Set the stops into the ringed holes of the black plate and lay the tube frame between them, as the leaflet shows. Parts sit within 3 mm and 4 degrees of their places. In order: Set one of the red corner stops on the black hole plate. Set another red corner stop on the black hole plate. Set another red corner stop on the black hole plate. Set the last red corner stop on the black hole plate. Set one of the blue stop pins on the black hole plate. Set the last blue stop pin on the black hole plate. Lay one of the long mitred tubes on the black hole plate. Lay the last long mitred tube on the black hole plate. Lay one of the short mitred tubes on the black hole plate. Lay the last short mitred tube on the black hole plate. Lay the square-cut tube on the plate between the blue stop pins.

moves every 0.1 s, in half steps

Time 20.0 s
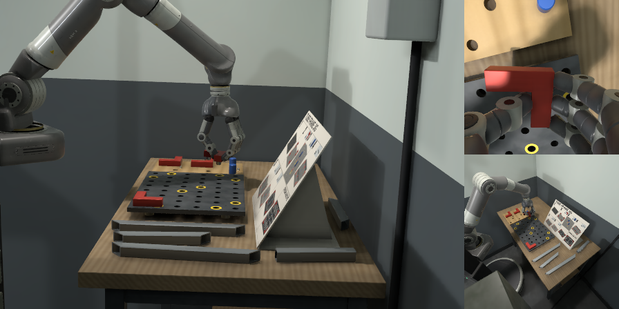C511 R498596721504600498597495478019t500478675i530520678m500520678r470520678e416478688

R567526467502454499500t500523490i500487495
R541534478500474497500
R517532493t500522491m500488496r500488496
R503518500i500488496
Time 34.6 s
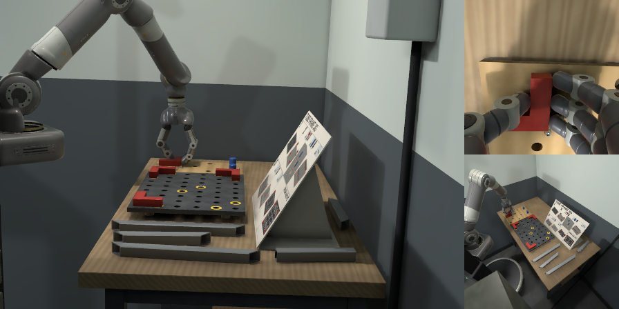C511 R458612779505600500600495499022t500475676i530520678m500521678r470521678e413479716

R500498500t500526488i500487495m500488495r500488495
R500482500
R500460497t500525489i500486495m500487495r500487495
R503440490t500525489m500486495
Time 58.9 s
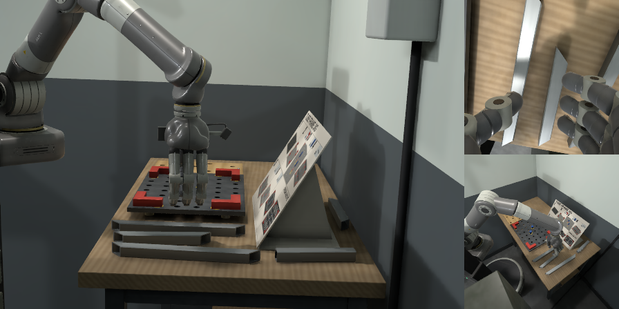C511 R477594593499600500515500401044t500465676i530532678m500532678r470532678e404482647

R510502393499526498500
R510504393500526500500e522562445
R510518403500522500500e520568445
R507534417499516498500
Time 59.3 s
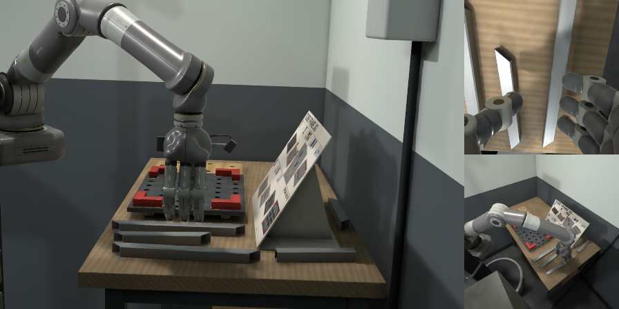C511 R479597571499600501497501400044t500465676i530532678m500532678r470532678e409496635

R506540449
R503536480497502500500
R502520496
hold
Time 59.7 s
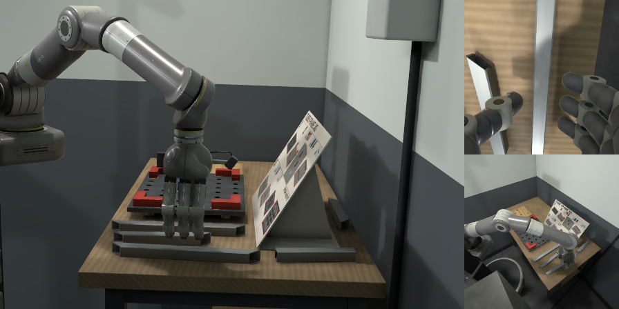C511 R480603566499600500494500400044t500465676i530532678m500532678r470532678e412504631

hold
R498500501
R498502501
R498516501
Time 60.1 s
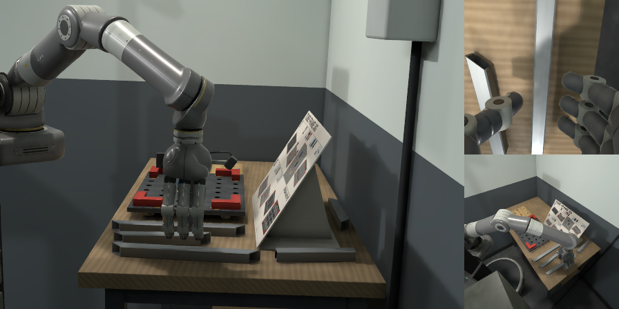C511 R480603566500600500495500400044t500465676i530532678m500532678r470532678e412503631

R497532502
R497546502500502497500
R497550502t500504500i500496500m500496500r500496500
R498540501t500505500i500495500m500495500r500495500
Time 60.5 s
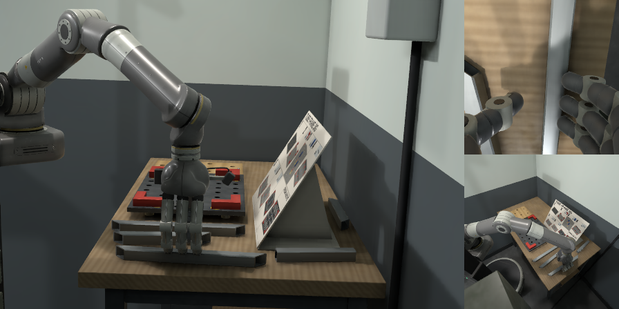C511 R479612566501600499494500400042t500467676i530531678m500531678r470532678e412506630

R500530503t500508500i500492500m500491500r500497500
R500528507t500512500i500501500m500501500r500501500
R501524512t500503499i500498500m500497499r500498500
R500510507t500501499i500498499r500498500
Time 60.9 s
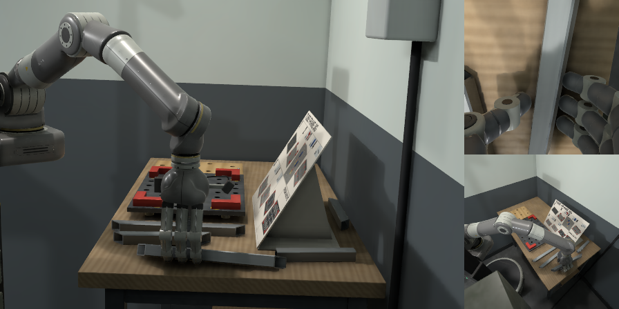C511 R480616566501600500494500400032t500475675i530532678m500530678r470531678e413507629

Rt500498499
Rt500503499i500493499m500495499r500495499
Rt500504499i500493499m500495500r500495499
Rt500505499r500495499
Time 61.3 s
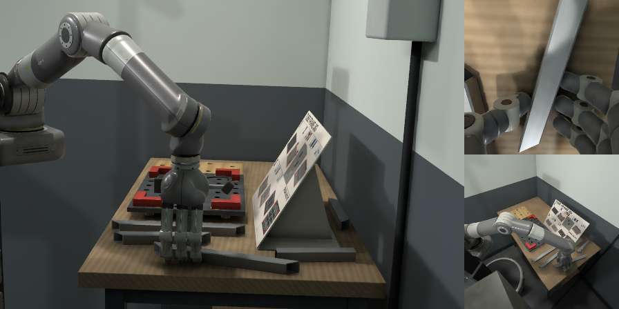C511 R479616567501600500494500400026t500475675i530528678m500525677r470526677e413508629

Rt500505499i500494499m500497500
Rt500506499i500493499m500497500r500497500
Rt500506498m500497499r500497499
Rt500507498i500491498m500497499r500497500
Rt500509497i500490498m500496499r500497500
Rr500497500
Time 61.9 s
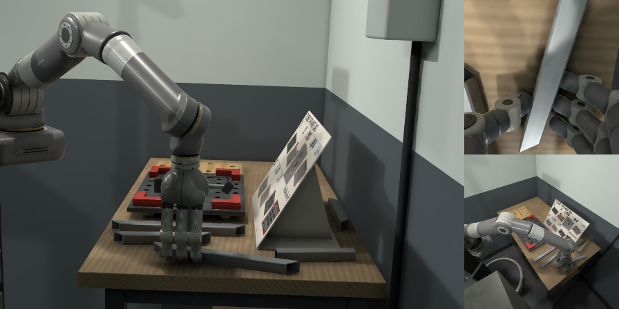C511 R479616567501600500493500400022t500477675i530528678m500522677r470521677e413507629

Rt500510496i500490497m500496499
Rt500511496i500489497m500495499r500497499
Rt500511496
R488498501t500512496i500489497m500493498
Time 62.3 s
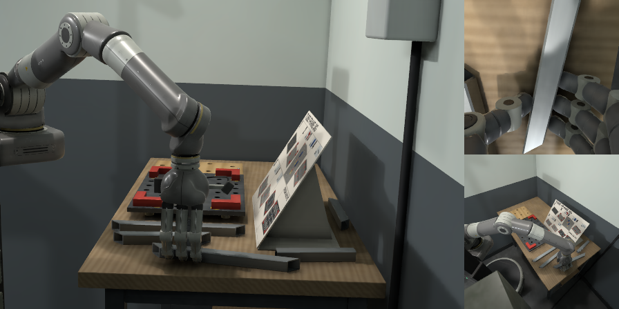C511 R479616567501600500493500400021t500478674i530526678m500522677r470519676e413507629

R468498500r500497499
R451498500t500513496i500489497m500492498
R442498501r500495499
R445498502t500515495m500491498r500494499
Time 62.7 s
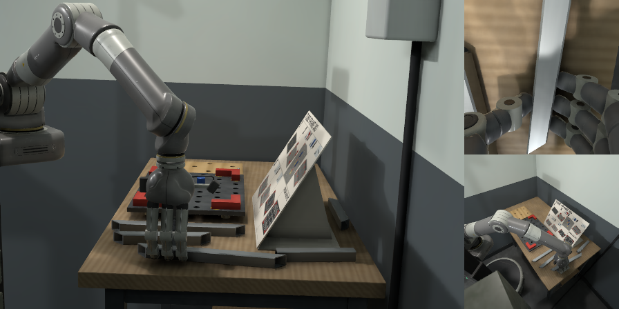C511 R470616567501600500494500400020t500478675i530524678m500522677r470520677e408501629

R451498500t500516494i500490497m500491497r500493498
R468498500t500508498i500495499m500495499r500496499
R486496500t500499500i500501500m500500499r500500499
Rt500498500i500502500m500502500r500501500
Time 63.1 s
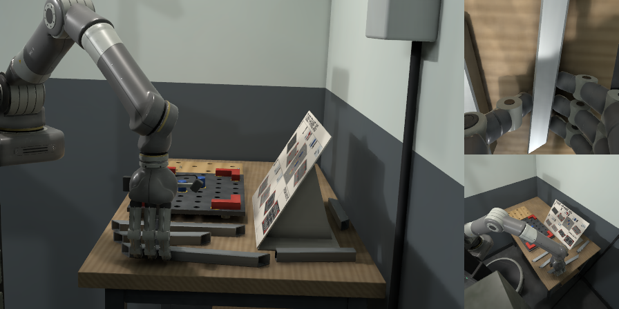C511 R463616567501600500494500400021t500478675i530524678m500522678r470521677e404497630

R500496500t500497500i500503500m500503500r500503500
R504488499t500497500i500504500m500504500r500504500
R512474496t500491500i500508500m500508500r500509500
R530464494498504501500t500491500i500506500m500507500r500508501e507506500
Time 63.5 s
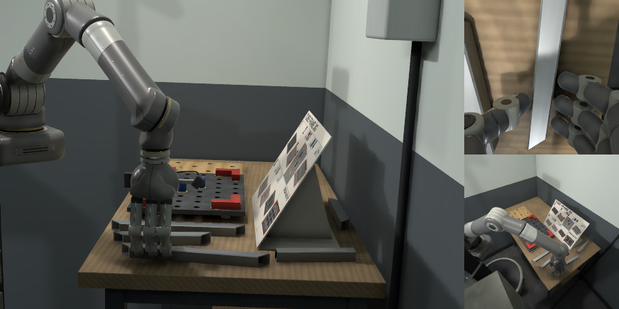C511 R464613566501600500494500400030t500473675i530529678m500527678r470525677e405496630

R548464488501510502500r500507501e520524498
R562474483501518502500m500503500e537542496
R572488481500522500500t500498500
R566498486500518500500
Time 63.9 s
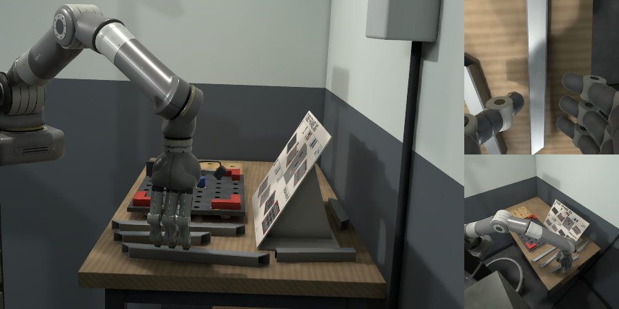C511 R477607563500600500482500402043t500466675i530532678m500532678r470532678e411505629

R546502489500510500500
R525502494
R510500498499502498500
hold
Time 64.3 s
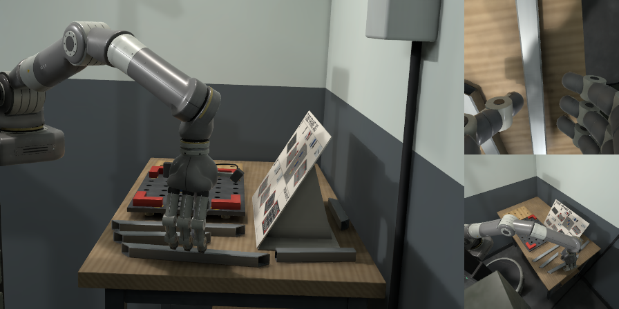C511 R484607562500600500477500403044t500466675i530532678m500533678r470532678e416513628

R500498500
hold
R501502504500494500500
R502510513500484500500
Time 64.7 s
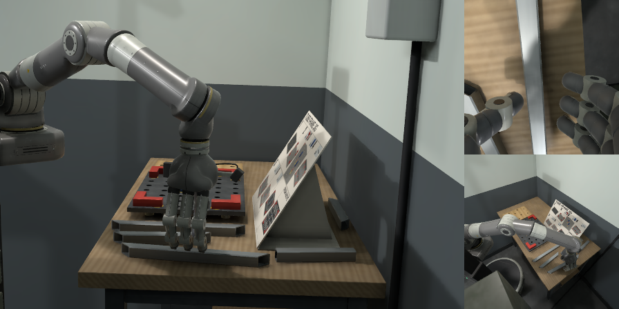C511 R484608562500600500478500402044t500466675i530532678m500533678r470532678e416512628

R502522516498480501500
R501532512498486501500
R501532504500494500500t500504500i500495500m500496500r500495500
R500526500
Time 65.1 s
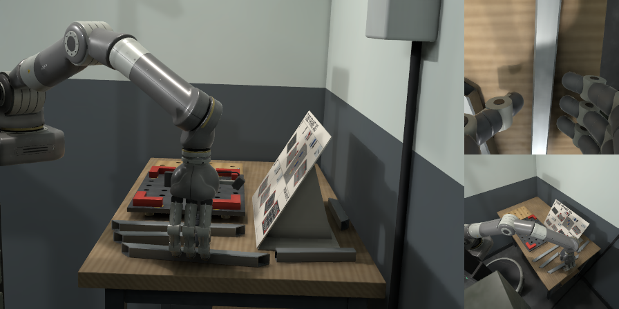C511 R484614564499600500489500401043t500466675i530532678m500532678r470531678e416513629

R499516498t500511500i500488500m500489500r500488500
R499508498t500511500i500489500m500489500r500490500
R498504501t500503500i500498500m500499500r500499500
R498502501t500511496i500495498m500495498r500495498
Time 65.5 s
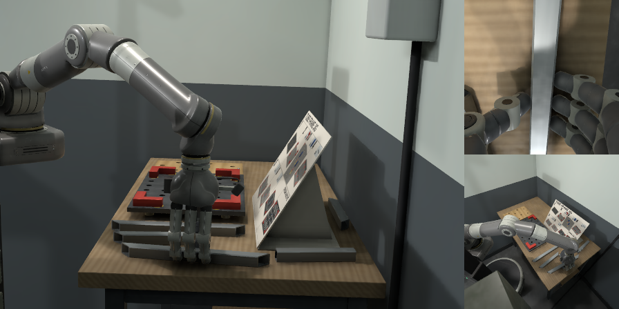C511 R484616564500600500489500401024t500475676i530522678m500522678r470522678e417514628

R500502500t500520492i500490496m500491497r500489496
Rt500525489i500485495m500486496r500485495
Rm500488496
Rt500524489i500485495m500488496r500486495
Ri500486495m500488496
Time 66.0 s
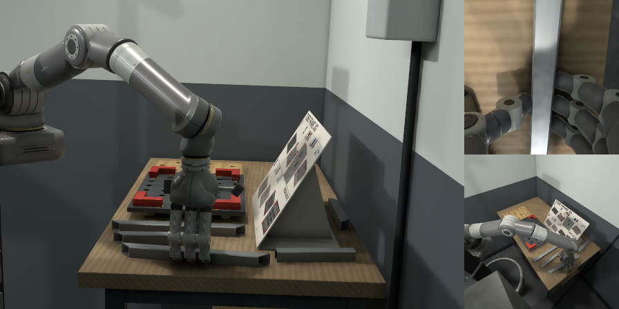C511 R484616564500600500489500401019t500478674i530521677m500521677r470520677e417514628

R500490500
R500474500
R500456500
R498448501
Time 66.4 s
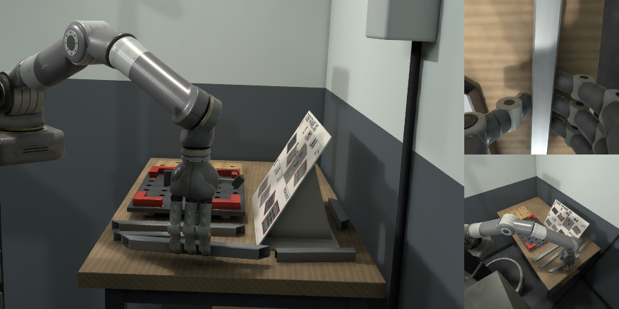C511 R484610564500600500488500401019t500478674i530521677m500521677r470520677e416512629

R500440507
R503430515
R505428535500506500500
R508444563500516500500
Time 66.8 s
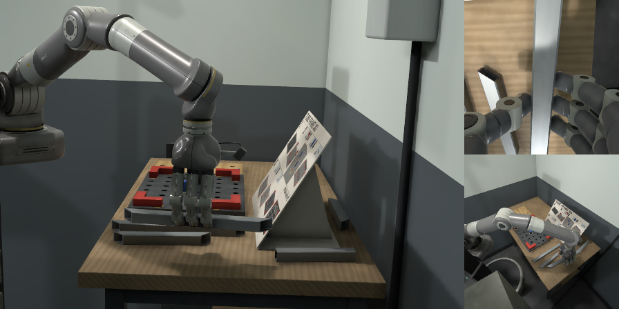C511 R485597570500600500485500401019t500478674i530521677m500521677r470521677e415504633

R513464588500526500500e493438549
R514482600500534500500
R513494606500540500500
R513498606501542502500
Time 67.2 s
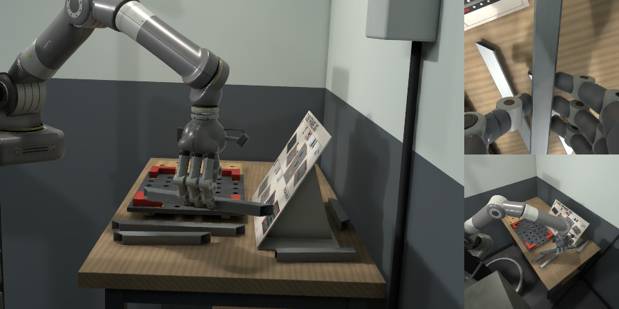C511 R488594592500600499459499409019t500478674i530521677m500521677r470520677e413491646

R515496605501544502500
R515496605498544501500
R516496606498542501500
R514496607501542502500
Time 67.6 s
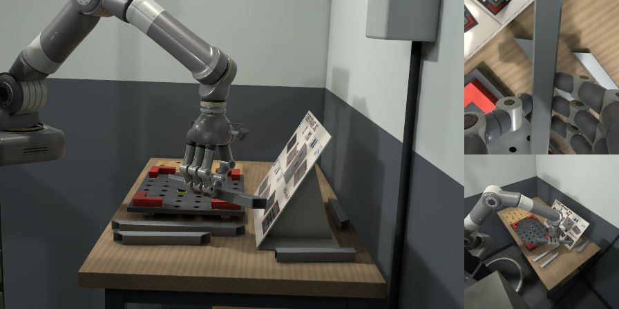C511 R492594615499600499431499427019t500478674i530521677m500521677r470520677e415483660

R515498605501542502500
R515498605500542500500e500484552
R514498607500542500500e498486550
R513496606501542502500
